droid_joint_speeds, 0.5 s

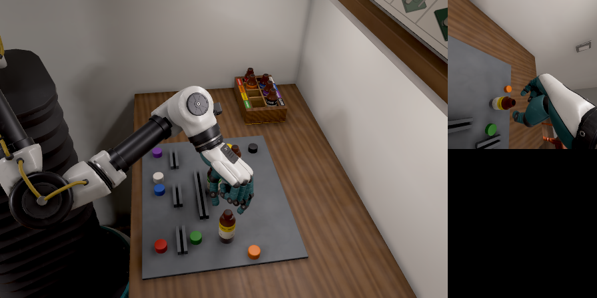R joints -1 43 109 2 -100 53, 356 -523 130, -26 -18 -95, 58 -82 0, 25, tips 15 19 124, 15 74 126, 6 43 74, -10 40 66, -21 39 60. Torso joints 447. Base. Camera 59 -920 735, 43 61 -67, 83 -55 3

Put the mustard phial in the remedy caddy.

[0.01, -0.03, -0.03, -0.03, 0.01, -0.02, 0.77, 0.000, 0.005, 0.000, 0.000, -0.007, 0.000, 0.000, 0.000, 0.000, 0.000, 0.000, 0.000, 0.000, 0.000, 0.000, 0.000, 0.000, 0.000, 0.000]
